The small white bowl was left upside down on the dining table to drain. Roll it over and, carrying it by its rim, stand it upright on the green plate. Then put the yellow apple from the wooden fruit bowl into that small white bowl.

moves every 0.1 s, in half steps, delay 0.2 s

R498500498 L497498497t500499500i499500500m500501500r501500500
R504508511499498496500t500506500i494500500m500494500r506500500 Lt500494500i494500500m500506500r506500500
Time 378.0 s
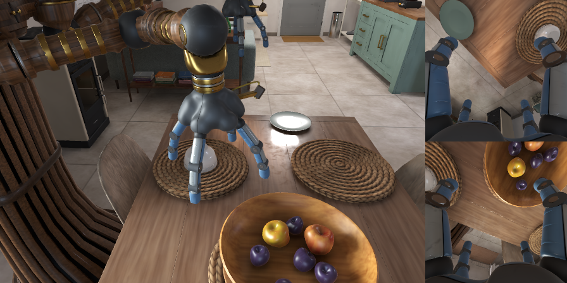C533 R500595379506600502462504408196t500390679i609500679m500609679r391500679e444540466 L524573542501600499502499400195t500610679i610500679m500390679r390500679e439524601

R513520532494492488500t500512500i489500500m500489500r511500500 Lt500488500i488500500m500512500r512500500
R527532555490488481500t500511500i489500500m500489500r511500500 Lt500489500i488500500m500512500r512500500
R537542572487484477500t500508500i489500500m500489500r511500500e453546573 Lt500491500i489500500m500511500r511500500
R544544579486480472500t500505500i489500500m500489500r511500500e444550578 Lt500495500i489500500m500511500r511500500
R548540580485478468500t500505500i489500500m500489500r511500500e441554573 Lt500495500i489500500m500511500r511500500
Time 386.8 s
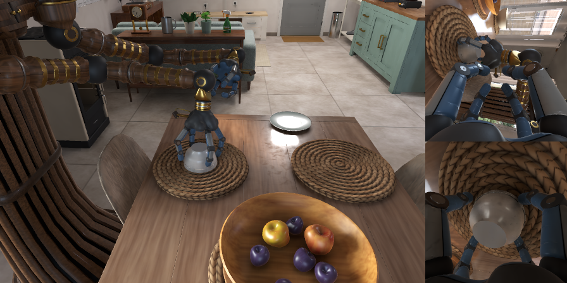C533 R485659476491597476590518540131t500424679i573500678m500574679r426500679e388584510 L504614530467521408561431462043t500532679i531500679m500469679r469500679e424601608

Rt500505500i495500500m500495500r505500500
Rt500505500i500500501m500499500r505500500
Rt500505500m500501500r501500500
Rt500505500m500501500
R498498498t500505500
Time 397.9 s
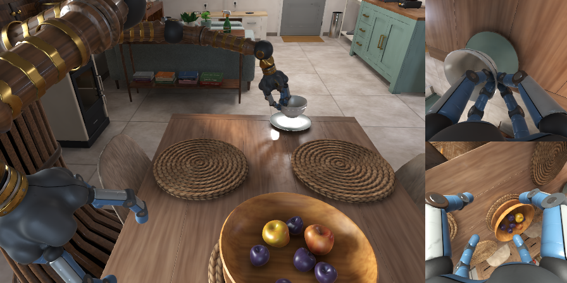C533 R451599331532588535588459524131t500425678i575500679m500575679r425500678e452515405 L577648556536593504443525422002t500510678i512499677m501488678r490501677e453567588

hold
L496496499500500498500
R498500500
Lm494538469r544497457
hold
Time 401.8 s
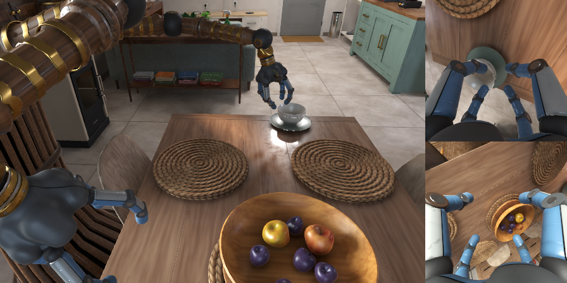C533 R451599331532588535588459524131t500425678i575500679m500575679r425500678e452515405 L569634540531595500445518419064t500543679i541500679m500459679r459500679e454560587

L471464399494494501500e518486465
L471468399492494500500e521492462
L472468397491494502500e520492457
L469478399491494502500e523498454
L470484397492494500500e523498452
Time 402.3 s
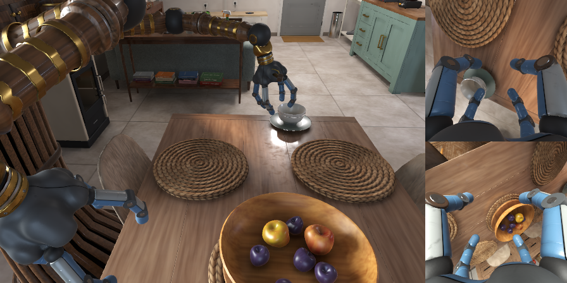C533 R451599331532588535588459524131t500425678i575500679m500575679r425500678e452515405 L562625513531595495450512414087t500554679i554500679m500447679r447500679e458555581

L470488397492494500500
L470490397494494501500
L470494395493494503500e522504439
L470494395492494500500e522500437
L470494397492494500500e518506438
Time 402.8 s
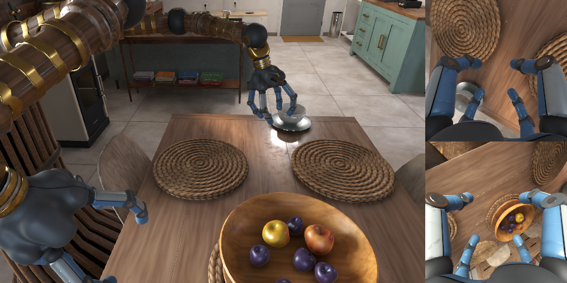C533 R451599331532588535588459524131t500425678i575500679m500575679r425500678e452515405 L554621484530595491455505411087t500554679i554500679m500447679r447500679e463554569

L470494397492494500500e516512436
L470494397492494500500e518508428
L470494397492494500500e514506429
L470494397492494500500e512504427
L469494399492494500500e511506423
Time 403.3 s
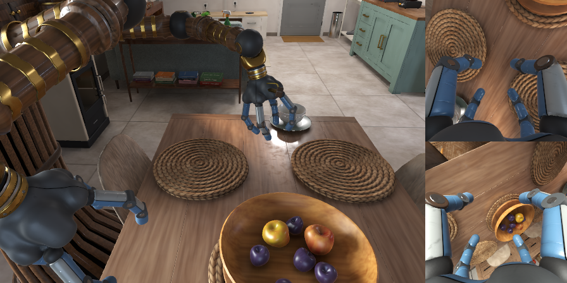C533 R451599331532588535588459524131t500425678i575500679m500575679r425500678e452515405 L546620455530595486461499408087t500554679i554500679m500447679r447500679e468555552

L469494399492494500500e507510424
L470494397492494500500e505506421
Re502508502 L472494397492494498500e502504418
L469494399492494498500e497510420
L469492399492494500500e494508417
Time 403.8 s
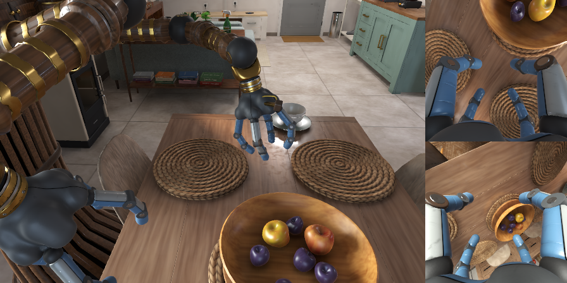C533 R451599331532588535588459524131t500425678i575500679m500575679r425500678e452515405 L539619426529594482467492406087t500554679i554500679m500447679r447500679e470555532

L469494399492494500500e491506412
L472498397492494500500e488504409
L476504398492494498500
L484520406490494498500
L495542421490492500500
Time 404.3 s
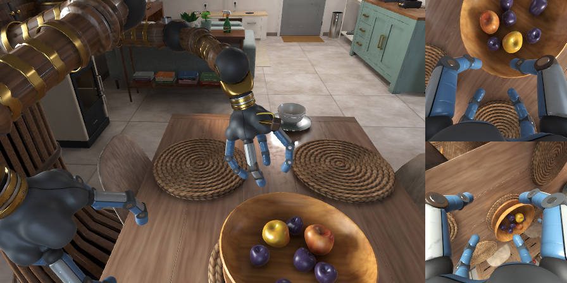C533 R451599331532588535588459524131t500425678i575500679m500575679r425500678e452515405 L531618397530593477473485405087t500554679i554500679m500447679r447500679e468555509

L506554444492494500500e476536435
L511550470494496499500e481530459
L508532492495498497500e494518482
L502514500e497514493
hold
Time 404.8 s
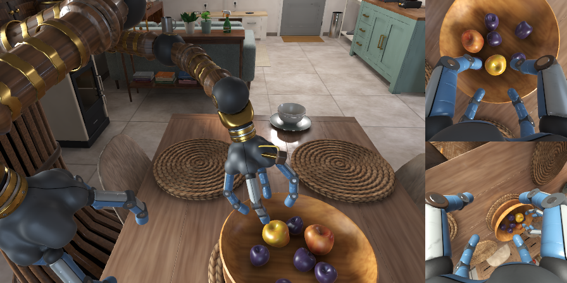C533 R451599330532588535588459524131t500425678i575500679m500575679r425500678e452514405 L531628377531591473479479404087t500554679i554500679m500447679r447500679e462562490

hold
hold
hold
L497498503
L498498508
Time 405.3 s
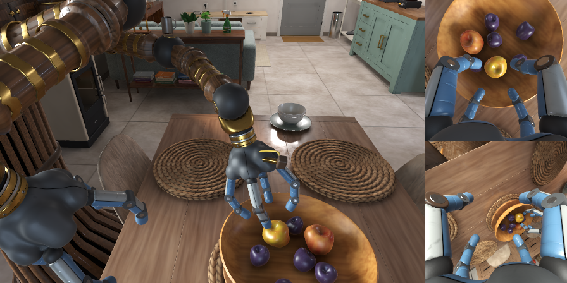C533 R451599331532588535588459524131t500425678i575500679m500575679r425500678e452515405 L531630377532591472479478405087t500554679i554500679m500447679r447500679e462563490

hold
hold
hold
L502510498
L508526494
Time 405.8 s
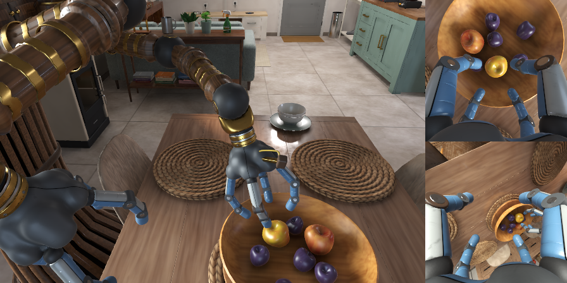C533 R451599331532588535588459524131t500425678i575500679m500575679r425500678e452515405 L531631377532591472479478405087t500554679i554500679m500447679r447500679e463563491

L510540490
L513544489t500497500i497500500m500503500r502500500
L512538490t500495500i494500500m500506500r505500500
L510530494t500495500
L505522495t500495500i494500500m500506500r505500500
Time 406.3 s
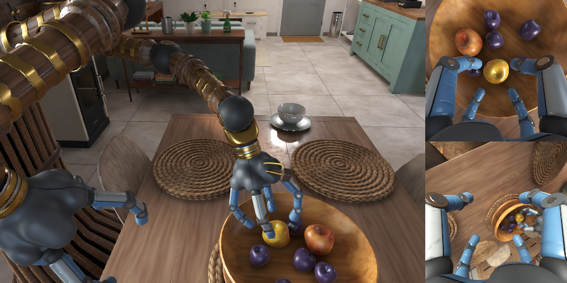C533 R451599331532588535588459524131t500425678i575500679m500575679r425500678e452515405 L534639375531591472479478405086t500553679i554500679m500447679r447500679e460568485

L505516497t500495500i494500500m500506500r505500500
L500508500t500495500i494500500m500506500
Lt500501500i494500500m500506500r504500500
Lt500502500i494500500m500501500r504500500
L497498503i499500499r504500500
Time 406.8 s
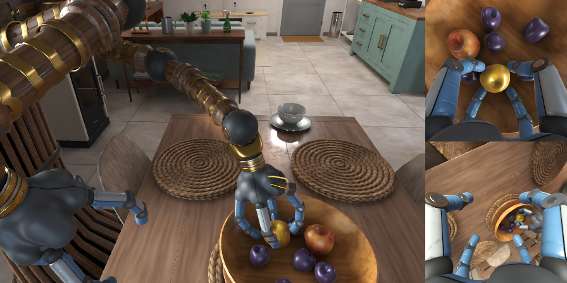C533 R451599331532588535588459524131t500425678i575500679m500575679r425500678e452515405 L537645373531591472479478405070t500545679i544500679m500456679r454500679e457571480

Li500500499r504500500
Lr505500500
Lt500487496i481500493m500518493r516500494
Lt500475490i464500483m500535483r532500484
Lt500467484i452500473m500546473r544500473
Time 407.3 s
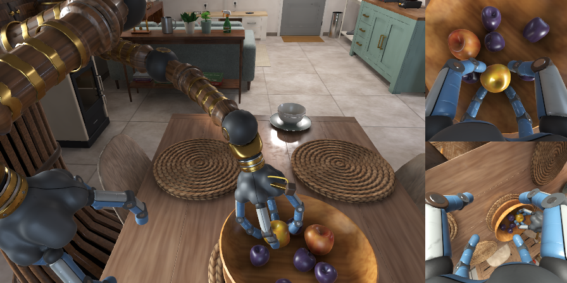C533 R451599331532588535588459524131t500425678i575500679m500575679r425500678e452515405 L537645373532591472479478405071t500547679i543500679m500456679r459500679e457571480

Lm500545474r543499474
Li455501474
hold
hold
hold
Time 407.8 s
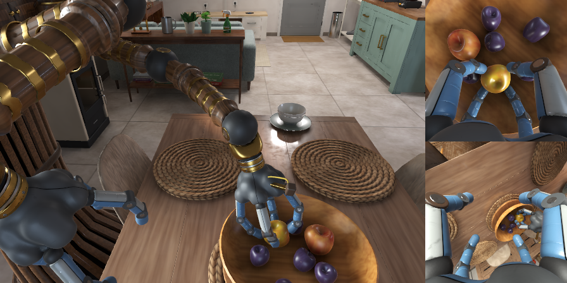C533 R451599331532588535588459524131t500425678i575500679m500575679r425500678e452515405 L537645373532591472479478405064t500543678i540499678m499460678r461501678e457571480

hold
hold
L497494503
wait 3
L493476505i456503474m502544474r543498474
L490452508e507476504
L491428512e511464513
L491416521e516456520
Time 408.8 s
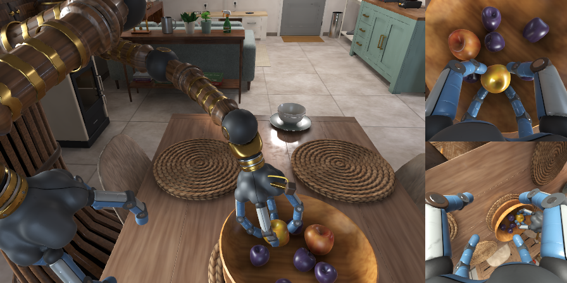C533 R451599331532588535588459524131t500425678i575500679m500575679r425500678e452515405 L536644373532591472479478405064t500543678i540499678m499460678r461501678e457570481

L500422545502502500500e521466535
L511436568506504499500e520474549
L523460589506504499500e523482563
L529482601508506500500e519492570
L533494608508506500500e519498572
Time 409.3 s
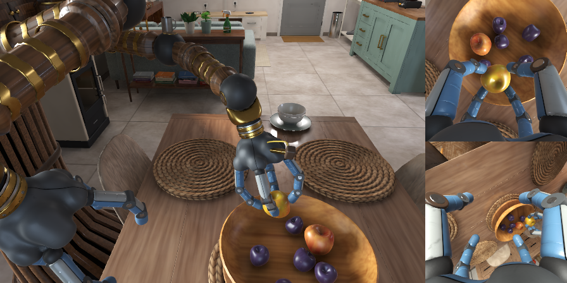C533 R451599331532588535588459524131t500425678i575500679m500575679r425500678e452515405 L537625382532591473477480405064t500543678i540499678m500460678r461500678e463560493

L533492608509506498500e515498571
L531494609511506498500e512498566
L531488607508506500500e508494565
L531494607508506500500e504500564
L533494608509506498500e503500562
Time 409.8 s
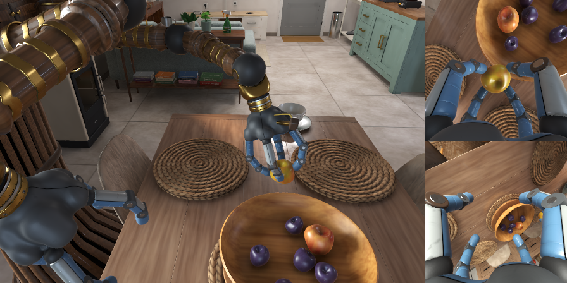C533 R451599331532588535588459524131t500425678i575500679m500575679r425500678e452515405 L546622410533592479472488405064t500543678i540499678m500460678r461500678e469558515

L532496605509506498500i455504474m501544475r542497475e501498558
L532494605509506498500e500498555
L532492605509506498500e499498551
L531496607508506500500e495502552
L531500607508506500500e496498546
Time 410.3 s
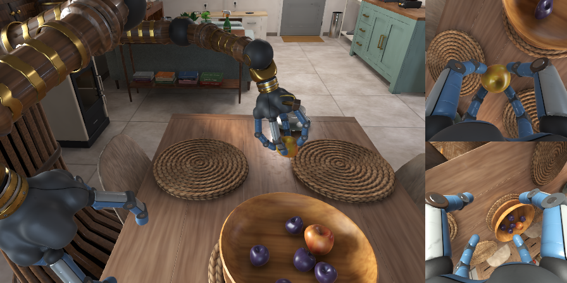C533 R451599331532588535588459524131t500425678i575500679m500575679r425500678e452515405 L555621439534593484466496406064t500543678i540500678m500460678r461500678e470556535

L531500607509506498500e494500546
L532502605509506498500e492502543
L532502605509506498500e491500541
L532506605509506498500e492508535
L532502605509506498500e493506531
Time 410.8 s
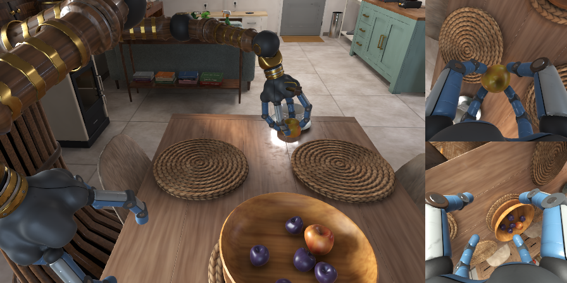C533 R451599331532588535588459524131t500425678i575500679m500575679r425500678e452515405 L565622468534593489460504408064t500543678i540500678m500460678r461500678e468555551

L530508605509506498500e491508531
L530510605509506496500e491508531
L532510605509506496500e492508525
L532510605509506498500e494512517
L530512603509504498500e495512513
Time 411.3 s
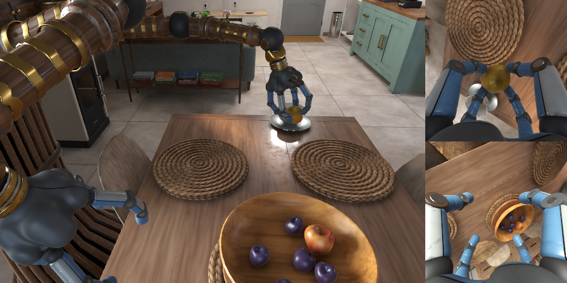C533 R451599331532588535588459524131t500425678i575500679m500575679r425500678e452515405 L574624497536593494454512412064t500543678i540500678m500460678r461500678e465556564

L531514601509504496500e493510513
L530516603509506496500e496510509
L530516603509506498500e498514500
L529516601509506498500e499518496
L529518601509506496500e502516492
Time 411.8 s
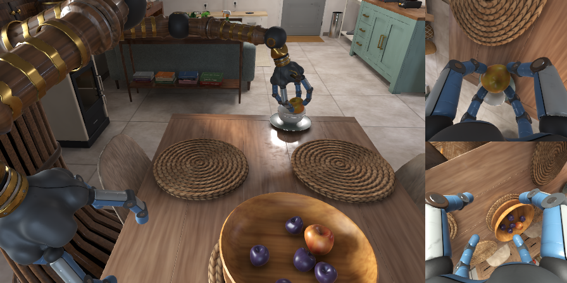C533 R451599331532588535588459524131t500425678i575500679m500575679r425500678e452515405 L584629526538593500450520416064t500543678i540500678m500460678r461500678e462558570

L527520598509504496500e505518485
L527514590507504495500e510518475
L519512570507504497500e509516469
L512508548
L503502521t499470485i455505473
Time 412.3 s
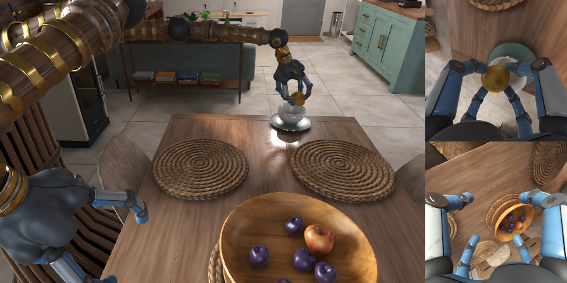C533 R451599331532588535588459524131t500425678i575500679m500575679r425500678e452515405 L593635553539592504446527420064t500543678i540500678m500460678r461500678e462562570

L497496503502500498500
hold
hold
hold
hold
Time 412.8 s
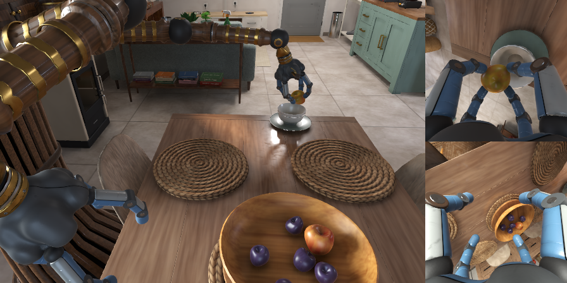C533 R451599331532588535588459524131t500425678i575500679m500575679r425500678e452515405 L595636559540592505445529422064t500544678i540500678m500460678r461500678e463563568

hold
L495496495
hold
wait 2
L496510499
L496526499
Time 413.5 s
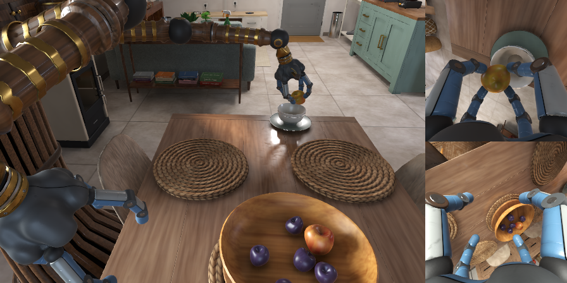C533 R451599331532588535588459524131t500425678i575500679m500575679r425500678e452515405 L595636559540591506445529422064t500544678i540500678m500460678r461500678e463563568

L496536499
L496538499
L495532497
L494522499
L494516501
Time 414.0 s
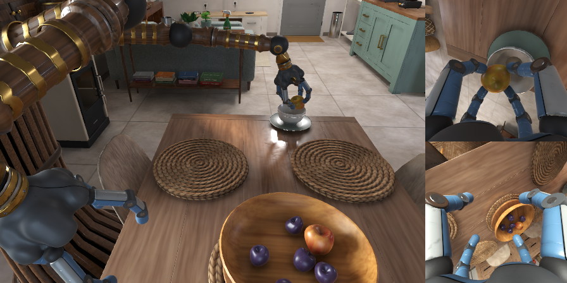C533 R451599331532588535588459524131t500425678i575500679m500575679r425500678e452515405 L596644559540592505445529422064t500544678i540500678m500460678r461500678e463567566

L494512499
L496504499
L496498499
hold
L494496499
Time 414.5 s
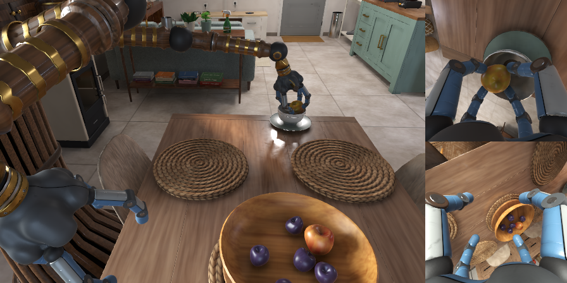C533 R451599331532588535588459524131t500425678i575500679m500575679r425500678e452515405 L595649559540592505445529422064t500544678i540500678m500460678r461500678e463570565

Lt499477490i464503482m500534483r534498483
Lt500492498i487501496m500512496r512499496
Lt500501500i500500501m500499500r499500500
Lt500501500i501500500
Lt500501499i501500499m500499499r499500499
Lt500501500i501500499m500499500r499500500
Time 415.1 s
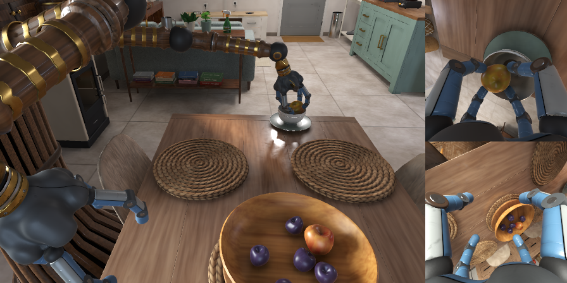C533 R451599331532588535588459524131t500425678i575500679m500575679r425500678e452515405 L595649559540591506445529422067t500545678i541500679m500459679r460500678e463570565

Lt500502499i502500499m500497499r498500499
Lt500502500i505500500m500495500r494500500
Lt500501500i505500500
Lt500500501m500497501r496500501
Lm500498501r497500501
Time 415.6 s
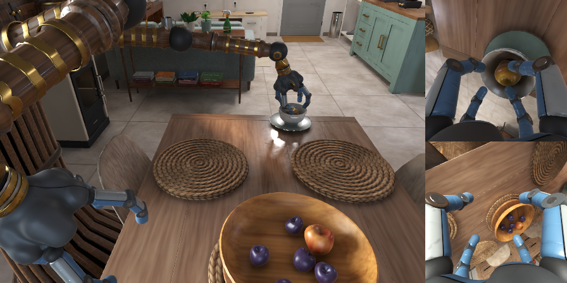C533 R451599331532588535588459524131t500425678i575500679m500575679r425500678e452515405 L595649559540591506445529422073t500548678i544500678m500455678r456501678e463570565

Lr497500501
L494496501r497500501
L492482500
L490466500t500503500i503500501m500497500r494500501
L488450497t500508500i509500500m500491500r491500500e498474510
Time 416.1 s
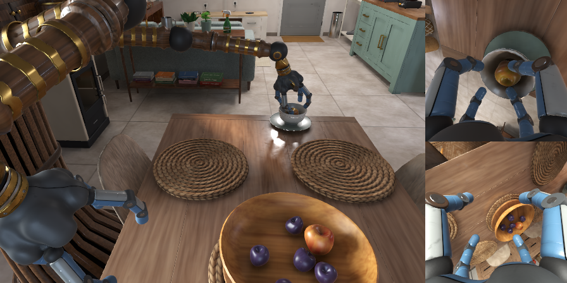C533 R451599331532588535588459524131t500425678i575500679m500575679r425500678e452515405 L595648559540592506445529422076t500548679i548500678m500452679r452500679e463570565

L482440496t500509500i510500500m500491500e496468518
L476424497e492464527
L472416496e487462530
L468410497e489454530
L466410496
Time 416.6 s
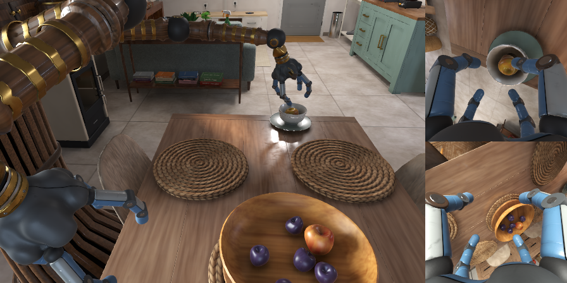C533 R451599331532588535588459524131t500425678i575500679m500575679r425500678e452515405 L591633558541591506445530422094t500557679i557500679m500443679r443500679e460562575

L466412495
L470418495
L477440495
L484458497
L491478496
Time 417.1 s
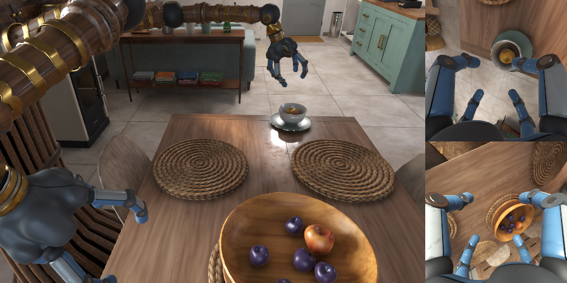C533 R451599331532588535588459524131t500425678i575500679m500575679r425500678e452516405 L583610557541591506445530422095t500558679i558500678m500443679r443500679e455550585

Le504494491
hold
hold
hold
hold
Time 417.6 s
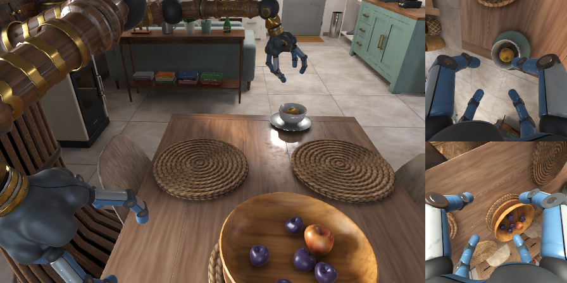C533 R451599331532588535588459524131t500425678i575500679m500575679r425500678e452515405 L582607557540591506445529422095t500558679i558500678m500443679r443500679e454546587

hold
hold
hold
hold
hold
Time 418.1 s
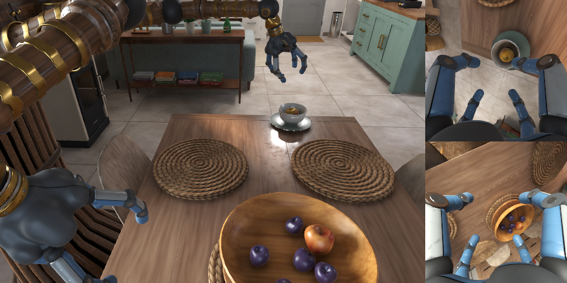C533 R451599331532588535588459524131t500425678i575500679m500575679r425500678e452515405 L582607557540591505445529422095t500558679i558500678m500443679r443500679e454546587

hold
hold
hold
hold
hold
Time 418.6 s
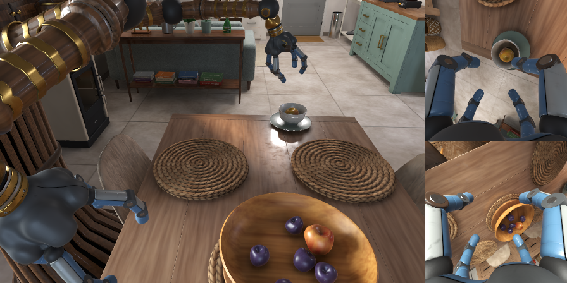C533 R451599331532588535588459524131t500425678i575500679m500575679r425500678e452515405 L582607557540591505445529422095t500558679i558500678m500443679r443500679e454546587

done
